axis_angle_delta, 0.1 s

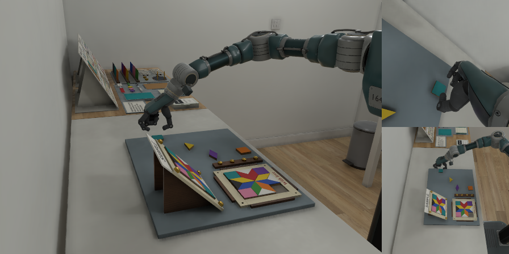R 602 -446 863, 1 -1 -100, 100 -6 1, 27, tips 16 18 107, 17 76 107, 7 44 74, -10 40 66, -21 39 60. Base. Camera 831 564 1287, -31 -88 -37, -94 33 2

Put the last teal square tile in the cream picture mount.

position: -0.2 0.0 -0.8; thumb: 0.0 -0.1 0.0; index: 0.0 -0.1 0.0; middle: 0.0 0.0 0.0; ring: 0.0 0.0 -0.1; little: 0.0 0.0 0.0
base: 0.0 0.0 0.0
